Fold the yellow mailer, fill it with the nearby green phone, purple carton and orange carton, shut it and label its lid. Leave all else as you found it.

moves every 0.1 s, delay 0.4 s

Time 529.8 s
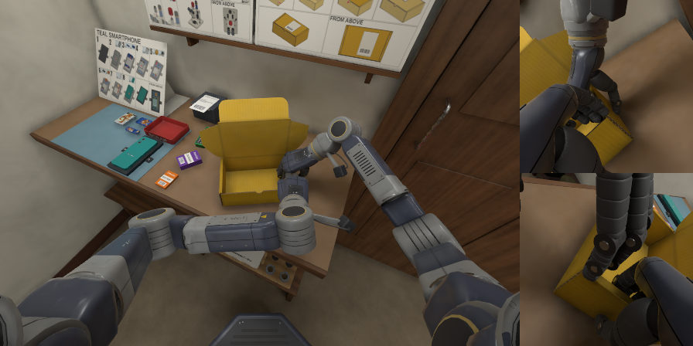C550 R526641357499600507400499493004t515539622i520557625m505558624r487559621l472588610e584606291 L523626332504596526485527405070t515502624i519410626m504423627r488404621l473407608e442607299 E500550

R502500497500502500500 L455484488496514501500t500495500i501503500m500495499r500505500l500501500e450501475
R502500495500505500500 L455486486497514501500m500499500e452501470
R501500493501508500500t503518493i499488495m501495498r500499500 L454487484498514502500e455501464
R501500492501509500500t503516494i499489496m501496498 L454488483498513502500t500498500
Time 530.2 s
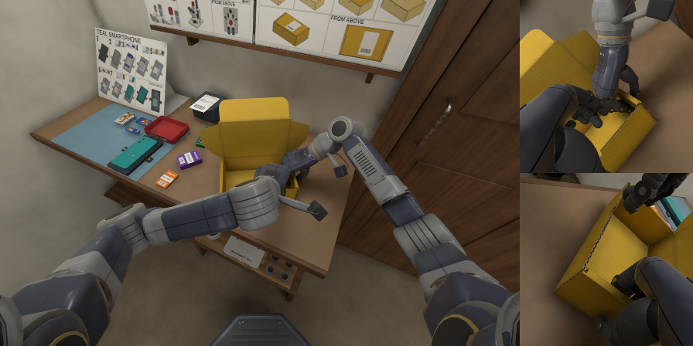C550 R526641357499600507400500493004t515539622i521557625m503558625r487559621l472588609e585606291 L506615328506598517467518407078t515502624i520406625m504413626r488404621l473407608e423606294 E500550

R501500491500510500500e504505491 L454489482497513502500
R500500491500511500500t503515494i500490496l500501500 L455490483497513502500l499496499
R500500491500511500500 L463491486498511501500
R500501490500510501500 L481496492
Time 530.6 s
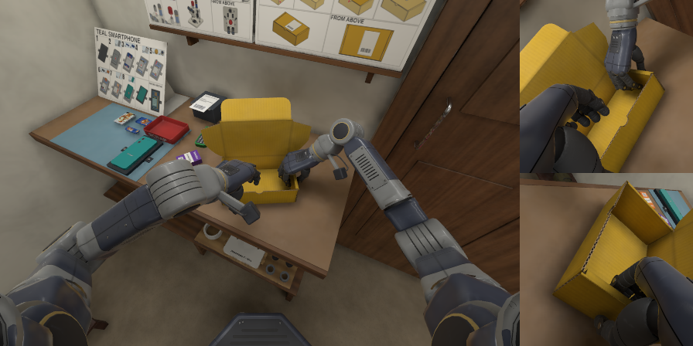C550 R526640355500600508400500502004t515538622i521557625m504558625r487559622l472588609e586609287 L485608322507599512448514416073t515497624i521409625m504409625r488409621l474411609e404607279 E500550

R500501491500509501500 L496500498
R500501492500509500500
R500500492500508500500
R499500492500507500500
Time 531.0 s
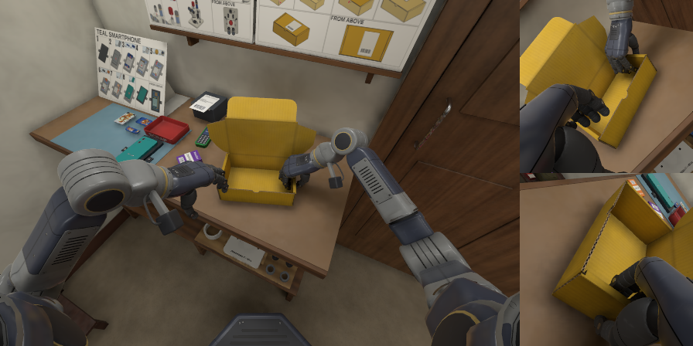C550 R526640352501600507402500518005t515538622i522557625m504558625r487560622l472589609e588613281 L467604315508599508434511426072t515497624i521409625m504409625r488409621l473408608e395607265 E500550

R499500494500506500500
hold
hold
hold
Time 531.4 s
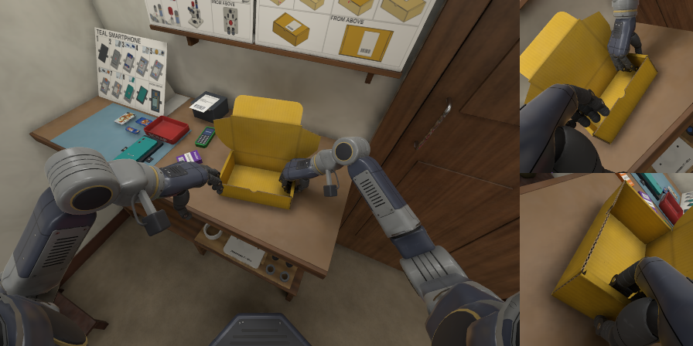C550 R525640349501600507405499531005t515538622i522557625m504558625r487560622l472589609e587616276 L467604315507599508434511426072t515497624i521409625m504409625r488409621l473408608e395607265 E500550

Rt503519492i498489496m500495498
Rt503517493
Rt501507497i500496498m500498499r500499500
R501499498t500499500i501500500m500501500r500501500
